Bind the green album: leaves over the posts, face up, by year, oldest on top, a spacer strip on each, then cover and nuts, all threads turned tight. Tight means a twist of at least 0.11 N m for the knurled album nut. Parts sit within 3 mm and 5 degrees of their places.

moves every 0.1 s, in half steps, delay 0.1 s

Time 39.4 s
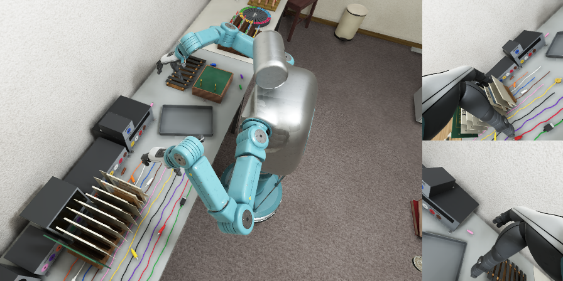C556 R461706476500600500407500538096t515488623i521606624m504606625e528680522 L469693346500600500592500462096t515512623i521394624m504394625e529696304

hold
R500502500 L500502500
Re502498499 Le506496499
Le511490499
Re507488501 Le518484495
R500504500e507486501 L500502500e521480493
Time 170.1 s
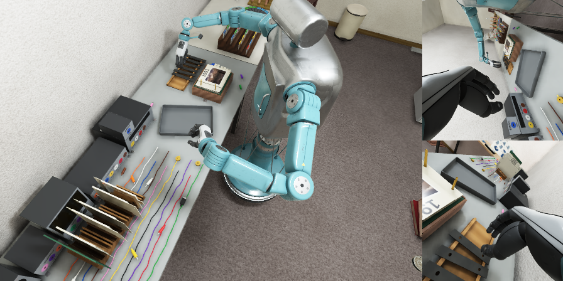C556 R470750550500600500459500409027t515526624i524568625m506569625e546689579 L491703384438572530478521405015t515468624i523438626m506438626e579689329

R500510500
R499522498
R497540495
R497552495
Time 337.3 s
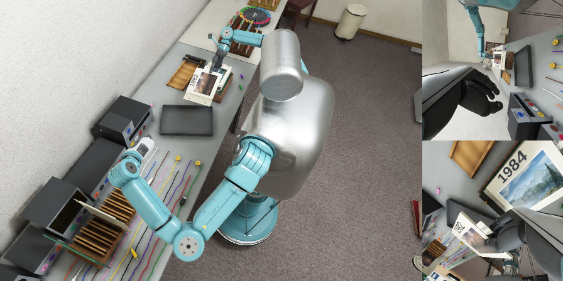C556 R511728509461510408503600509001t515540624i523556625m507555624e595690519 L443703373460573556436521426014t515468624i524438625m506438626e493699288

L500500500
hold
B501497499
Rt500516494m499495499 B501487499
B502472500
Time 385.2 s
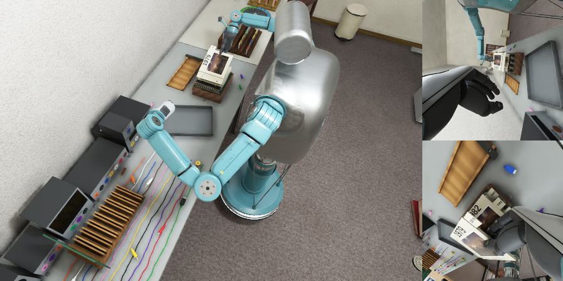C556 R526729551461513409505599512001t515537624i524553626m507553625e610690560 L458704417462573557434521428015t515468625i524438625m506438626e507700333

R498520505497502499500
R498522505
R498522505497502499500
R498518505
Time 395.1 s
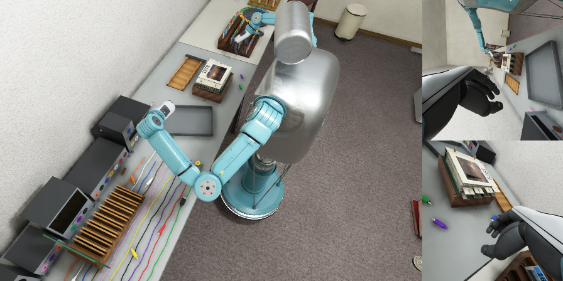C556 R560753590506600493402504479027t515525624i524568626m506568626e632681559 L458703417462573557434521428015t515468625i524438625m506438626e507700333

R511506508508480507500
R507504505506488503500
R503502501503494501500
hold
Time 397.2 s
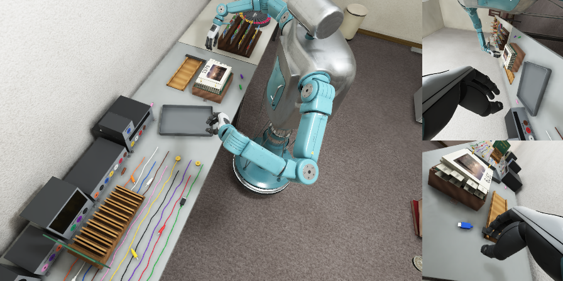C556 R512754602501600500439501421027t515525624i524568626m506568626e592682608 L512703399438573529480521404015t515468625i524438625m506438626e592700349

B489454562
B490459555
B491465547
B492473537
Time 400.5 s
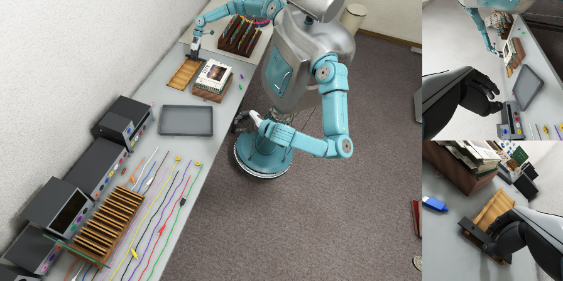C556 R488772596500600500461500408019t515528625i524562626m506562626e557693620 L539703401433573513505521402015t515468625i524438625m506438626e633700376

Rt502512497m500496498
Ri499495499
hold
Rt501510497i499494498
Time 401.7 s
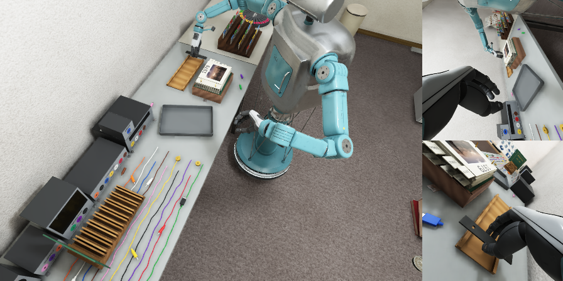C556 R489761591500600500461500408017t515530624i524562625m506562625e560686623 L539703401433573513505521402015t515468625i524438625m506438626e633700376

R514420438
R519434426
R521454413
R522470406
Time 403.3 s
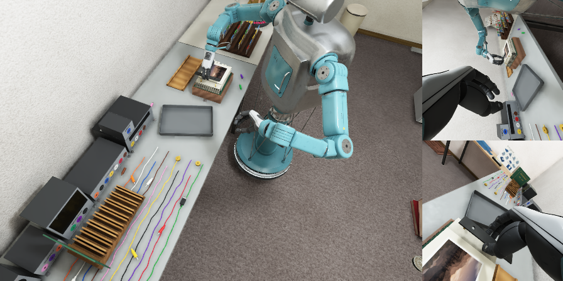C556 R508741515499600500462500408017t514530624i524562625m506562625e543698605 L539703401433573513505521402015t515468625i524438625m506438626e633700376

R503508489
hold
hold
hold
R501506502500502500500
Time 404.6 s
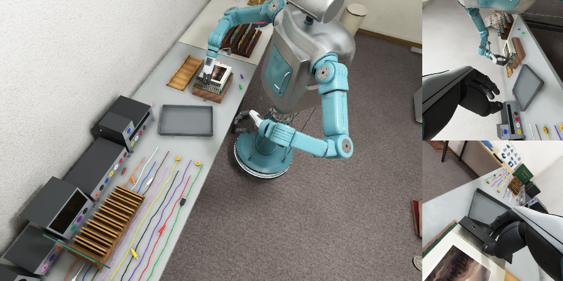C556 R509747513501600502460502408017t514530624i524562625m506563625e543702602 L539703401433573513505521402015t515468625i524438625m506438626e633700376

R499510503
R500508500
R501504497
R502502499500502500500
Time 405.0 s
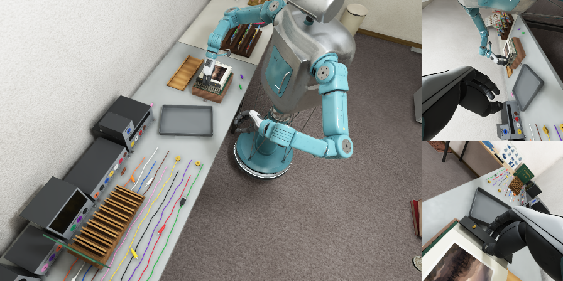C556 R509749513500600502460502408017t515530624i524562626m506563625e543703602 L539703401433573513505521402015t515468625i524438625m506438626e633700376

R503504501
R500502500500502500500
R496502497
R497502499
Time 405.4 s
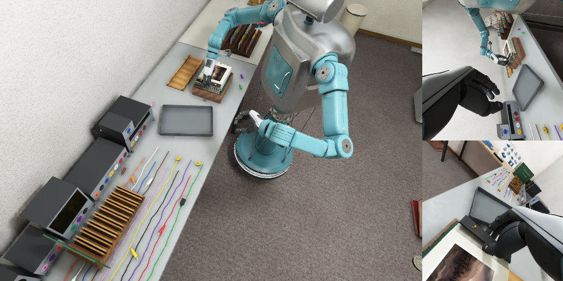C556 R509749513501600502459502409017t514530624i524562626m506563625e543703602 L539703401433573513505521402015t515468625i524438625m506438626e633700376

R500502500500498500500
hold
hold
Rt501508498i499496499m500496499
Rt500503500i500499500m500499500
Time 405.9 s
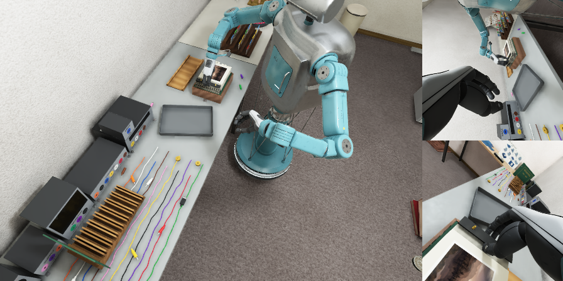C556 R509749512501600502460502408017t514530624i525562626m506563625e543703602 L539703401433573513505521402015t515468625i524438625m506438626e633700376

Rt500499500i500501500m500501500
Rt500498500i500501500m500501500
Rt500498500i500502500m500502500
Rt500497500i500502500m500502500
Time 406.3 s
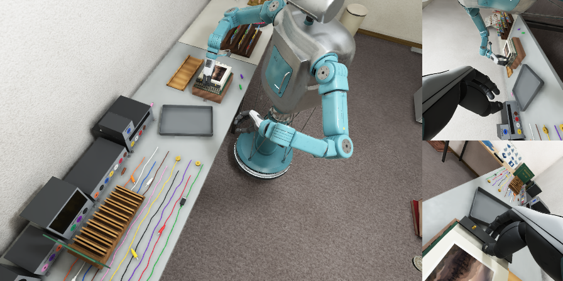C556 R509749512501600502460502408020t514529624i525564626m506565626e543703601 L539703401433573513505521402015t515468625i524438625m506438626e633700376

Rt500495500i500504499m500504499
Rt500495500m500503499
Rt500495500i500502500m500502500
Rt500495500
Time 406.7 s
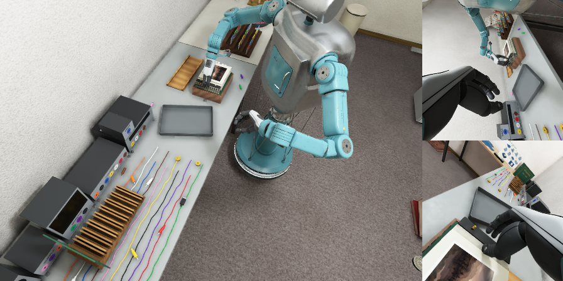C556 R509749512501600502460502408025t514527624i525567625m507568625e543703601 L539703401433573513505521402015t515468625i524438625m506438626e633700376

R501500502
R501490502
R501478502t500496501
R500470500
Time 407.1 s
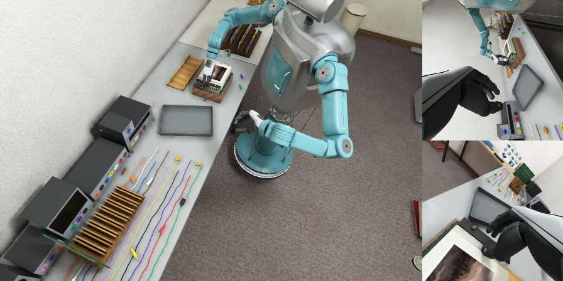C556 R509749513501600502460502408029t514524623i525568626m507569625e543703602 L539704401433573513505521402015t515468625i524438625m506438626e633700376

R499470498t500502501i500501500
R500482500t501503500i499501500
hold
R500500500t501502500
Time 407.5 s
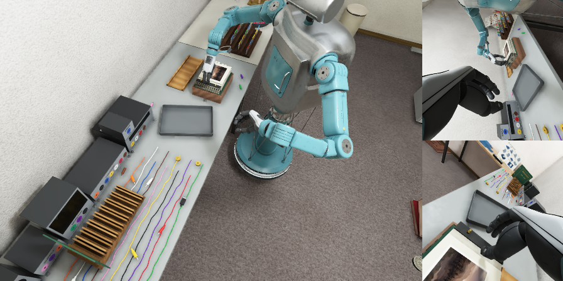C556 R509743513501600502460502408030t514523625i524568626m507569625e542701602 L539703401433573513505521402015t515468625i524438625m506438626e633700376

hold
hold
hold
R498490505499500498500t500505500i500493500m500495500
R493480513496502497500
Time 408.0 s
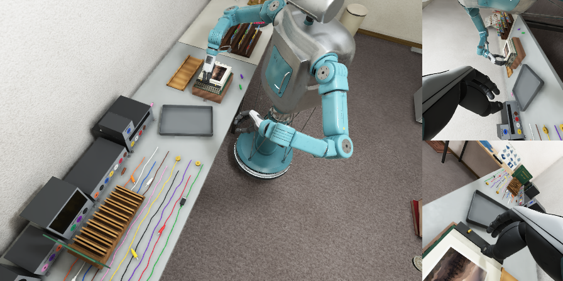C556 R509743513501600501460502408028t515525624i524569626m507568625e542701602 L539703401433573513505521402015t515468625i524438625m506438626e633700376

R487470530493506495500t500505500m500494500
R479464550490510490500t500502499i500497499m500498499
R471462573484514484500t500506499i500496499m500497499
R464464590481516481500t500501500i500499500m500499500
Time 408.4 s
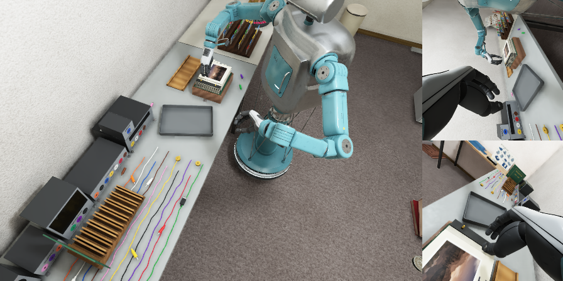C556 R506736520506600495455499411016t515531624i524561625m507563625e544696607 L539703401433573513505521402015t515468625i524438625m506438626e633700376

R460464599478518480500t500503499i500498499m500498499
R457464601477518478500t500499500i500502500m500500501
R457466601477518478500
R458466602477518478500t500498501m500501501
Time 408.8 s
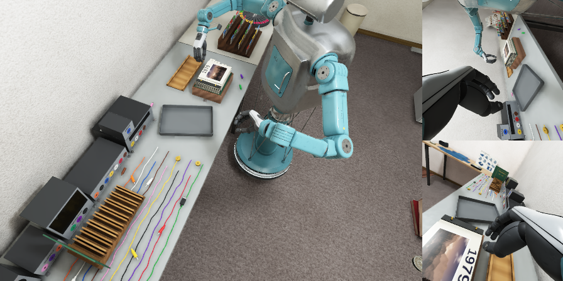C556 R498728541519595477443492418012t515533623i524560625m507561625e553686619 L539703401433573513505521402015t515468625i524438625m506438626e633700376

R459466602477518478500
R459466602477518478500
R459468602477518478500e501492502
R460470599479518477500e490498494
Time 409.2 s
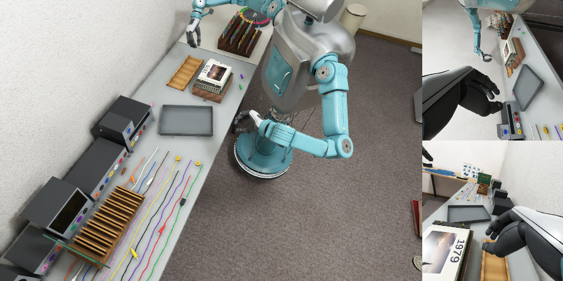C556 R489721562529586458431488428015t515531624i524562625m507562626e558681623 L539703401433573513505521402015t515468625i524438625m506438626e633700376

R464472590481516481500
R470478575484514484500
R479484554489510488500
R487490534493506490500
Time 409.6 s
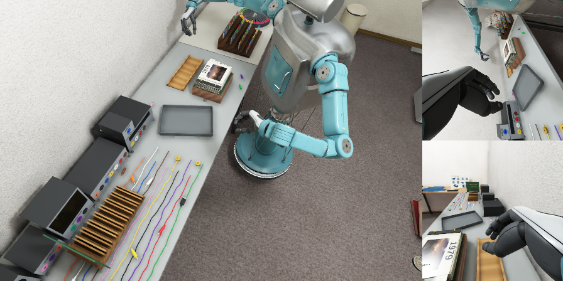C556 R482715580534575443422489438015t515531624i524562625m507562626e555682621 L539704401433573513505521402015t515468625i524438625m506438626e633700376

R493496517497504495500
hold
R500500500
hold
B501501500
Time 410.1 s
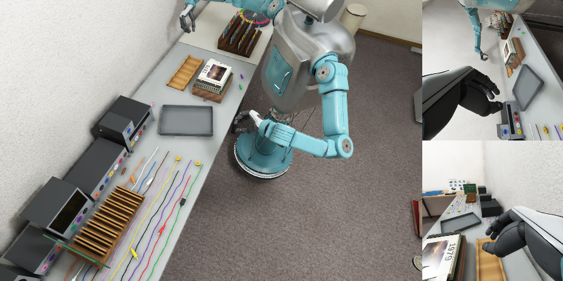C556 R481714583535572441420490440015t515531624i524562625m507562626e552683620 L539703401433573513505521402015t515468625i524438625m506438626e633700376

B504503501
B509508504
B516515507
B523521510
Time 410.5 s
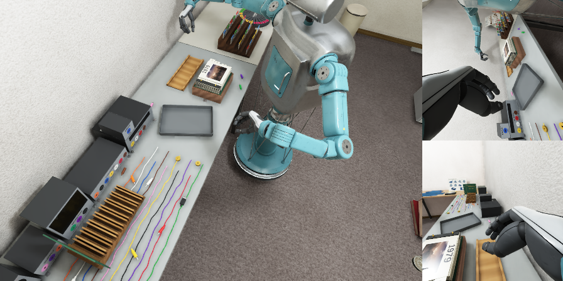C556 R480714580535572441421490440015t515531624i524562625m507562626e551683617 L538703399433573512505521402015t515468625i524438625m506438626e632700374

B529527513
B534532515
B538536517
B542539519
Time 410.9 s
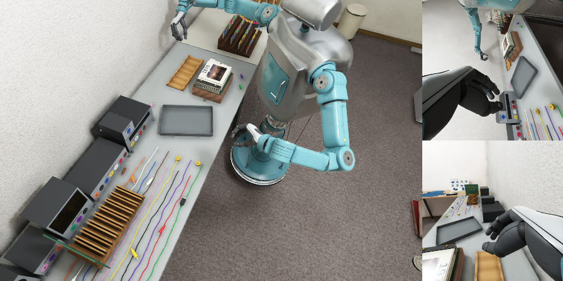C556 R469714560538572442423490437015t515531624i524562625m507562626e538683599 L534703380432573510509521403015t515468625i524438625m506438626e629700359

B545542521
B548544522
B549546522
B549546522
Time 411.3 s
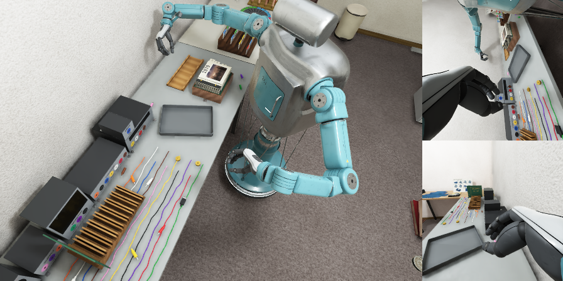C556 R453714525541573445427490432015t515531624i524562625m507562626e520683570 L529703351432573505515521403015t515468625i524438625m506438626e626700336

B549546522
B548545521
B546543520
B543539520
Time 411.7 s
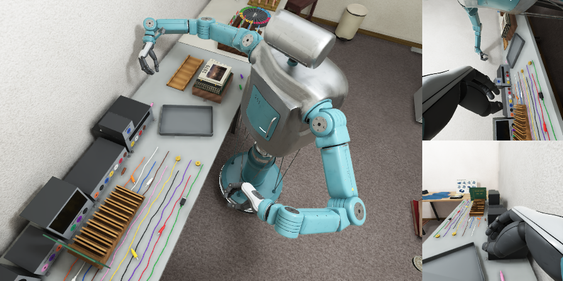C556 R438714487545573448432490427015t515531624i524562625m507562626e501683536 L526703318432573501521521405015t515468625i524438625m506438626e623700310

B539536518
B534532515
B529527513
B524522511
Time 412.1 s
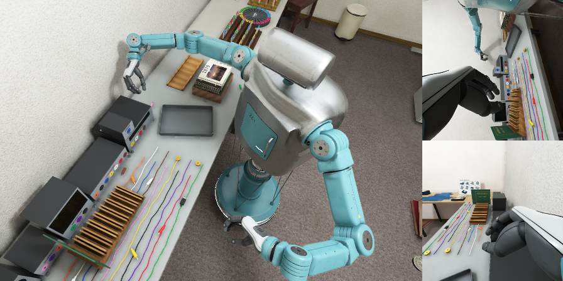C556 R427714455548573451436490424015t515531624i524562625m507562626e488683507 L524704291432573497527521406015t515468625i524438625m506438626e622700288

B518516508
B511510505
B505504502
B504502502
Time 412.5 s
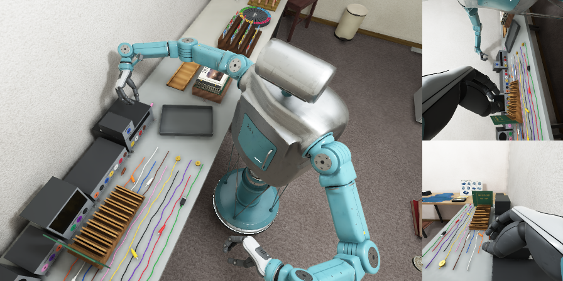C556 R423714440549573452438490422015t515531624i524562625m507562626e482683494 L524704278432573495529521407015t515468625i524438625m506438626e622700279

B509505504
B518510507
B527514510
B534518513
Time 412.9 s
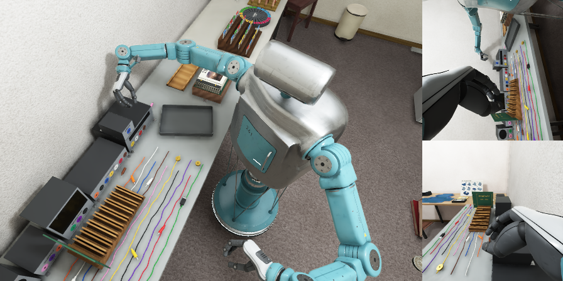C556 R421714434549573452439489421015t515531624i524562625m507562626e479683488 L524703274432573494530521407015t515468625i524438625m506438626e621700275

B540521515
B546524517
B551527519
B554530521
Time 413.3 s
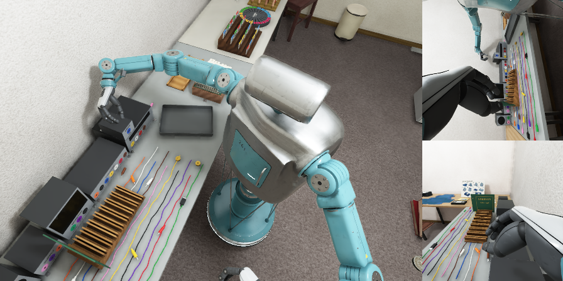C556 R410714410552573454443490419015t515531624i524562625m507562626e466683467 L520703254432573491535521409015t515468625i524438625m506438626e618700260

B556531523
B558532523
B560532523
B560532523
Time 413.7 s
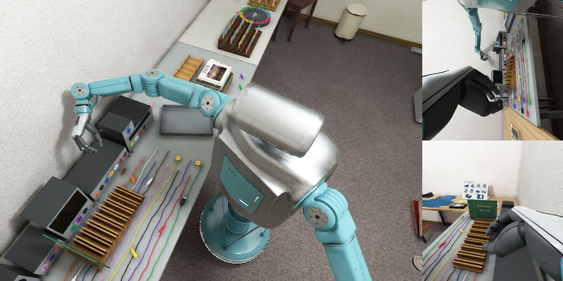C556 R396714372555573458449490415015t515531624i524562625m507562626e448683433 L517703225433573486541521411015t515468625i524438625m506438626e614700237

B558531523
B555530522
B552528520
B548526518
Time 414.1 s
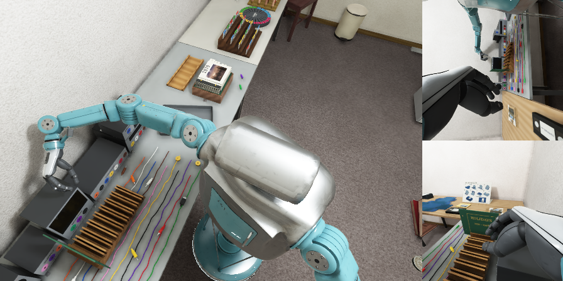C556 R385714333558573462455490411015t515531624i524562625m507562626e432683397 L516704194434573482547521414015t515468625i524438625m506438626e612700214

B543523517
B537519515
B530516512
B523512509
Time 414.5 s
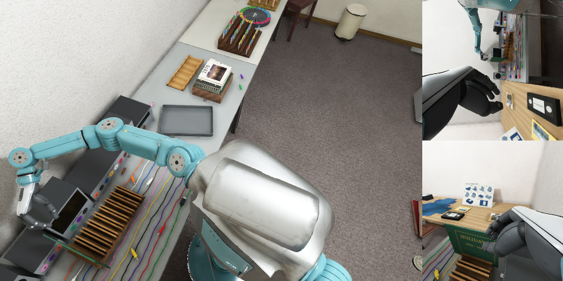C556 R378714302559573466460490409015t515531624i524562625m507562626e422683370 L516704171435573479551521417015t515468625i524438625m506438626e611700196

B516508506
B508504503
hold
hold
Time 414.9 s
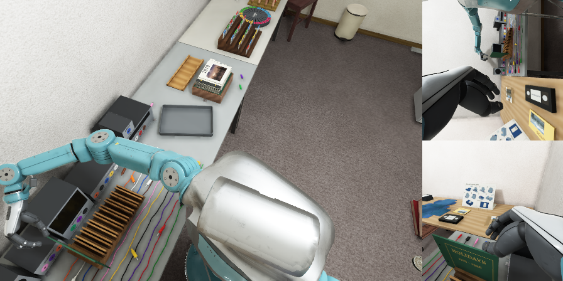C556 R376714291560573467461490408015t515531624i524562625m507562626e419683359 L517704162436573477553521418015t515468625i524438625m506438626e611700189

hold
hold
hold
hold
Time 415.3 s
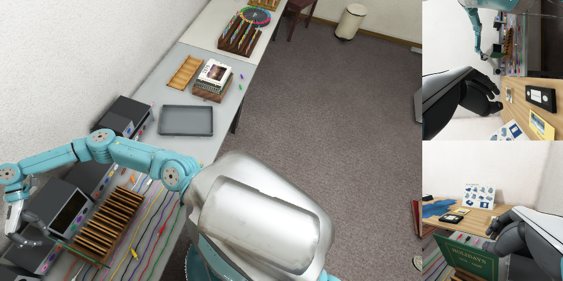C556 R376714291560573467461490408015t515531624i524562625m507562626e419683359 L517704163435573477553521418015t515468625i524438625m506438626e611700189

R501502502
R504508503
R509514504
R511522508
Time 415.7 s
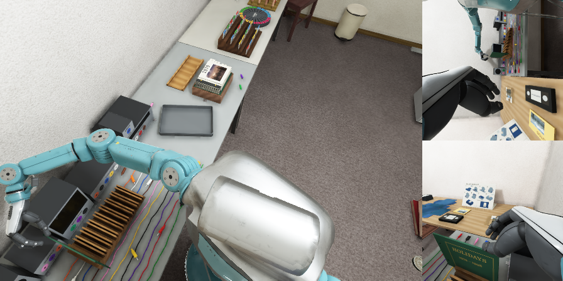C556 R376715292560573467461490408015t515531624i524562625m507562626e419683360 L517704163436573477553521418015t515468625i524438625m506438626e611700189

R511530508
R506532503
R501528502
R500522500
